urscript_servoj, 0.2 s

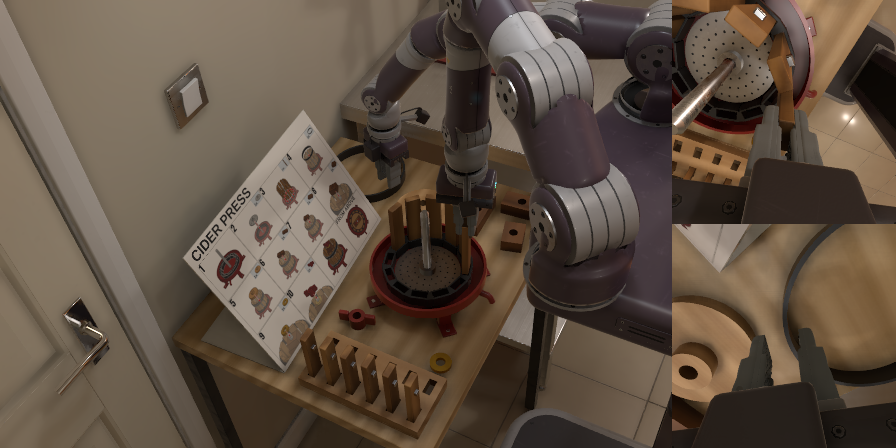R joints 1 95 -6 56 1 36 -67, 568 -198 58, 0 1 -100, 91 -42 0, 25. L joints -40 43 18 115 -1 4 -34, 306 -19 194, 0 0 -100, -97 -25 0, 11. Torso joints 920. Base. Camera -87 859 1219, 43 -55 -72, -85 -51 -12
servoj([0.0210, 1.6515, -0.1132, 0.9705, 0.0143, 0.6299, -1.1708]) # right
rq_move(186) # right
servoj([-0.7028, 0.7554, 0.3089, 2.0074, -0.0155, 0.0615, -0.5958]) # left
rq_move(226) # left
set_torso([0.920])
set_base([0.000, 0.000, 0.0000])

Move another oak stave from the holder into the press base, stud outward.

servoj([-0.7013, 0.7686, 0.3139, 1.9982, -0.0185, 0.0519, -0.5942]) # left
rq_move(255) # left
